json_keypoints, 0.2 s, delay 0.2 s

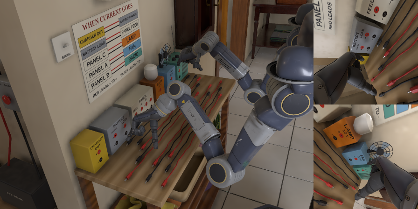R 570 -306 153, 8 -53 -84, 100 3 8, 72, tips 15 -12 123, 15 105 124, 6 43 75, -10 40 66, -21 39 59. L 542 227 87, 0 55 -84, -100 0 0, 72, tips 15 12 123, 15 -105 124, 6 -44 74, -10 -40 66, -21 -39 60. Base. Camera 61 919 757, 43 -74 -52, -88 -46 -7
{"right": {"points": [559.9, -241.8, 253.7, 524.0, -306.8, 148.8, 615.4, -304.5, 156.2], "thumb": [15.1, -12.3, 123.0], "index": [15.1, 105.4, 123.7], "middle": [6.2, 43.5, 74.5], "ring": [-10.1, 39.6, 66.4], "little": [-21.3, 38.8, 59.5]}, "left": {"points": [542.6, 161.4, 187.1, 496.4, 227.1, 86.8, 588.3, 226.9, 86.4], "thumb": [15.1, 12.3, 123.0], "index": [15.0, -105.4, 123.7], "middle": [6.0, -43.9, 74.2], "ring": [-9.6, -39.8, 66.0], "little": [-21.4, -38.6, 60.0]}, "base": [0.0, 0.0, 0.000]}

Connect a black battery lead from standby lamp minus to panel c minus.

{"right": {"points": [550.9, -297.3, 208.3, 508.4, -363.6, 106.7, 600.2, -362.1, 108.9], "thumb": [14.9, -11.9, 123.1], "index": [14.9, 105.7, 124.2], "middle": [6.0, 43.8, 74.6], "ring": [-10.2, 39.7, 66.1], "little": [-20.9, 38.9, 59.6]}, "left": {"points": [542.7, 161.4, 187.2, 496.5, 227.0, 86.8, 588.2, 226.9, 86.4], "thumb": [15.0, 12.0, 123.1], "index": [15.4, -105.7, 124.2], "middle": [6.0, -43.9, 74.1], "ring": [-9.6, -39.9, 66.4], "little": [-21.3, -38.6, 59.8]}, "base": [0.0, -0.1, 0.000]}
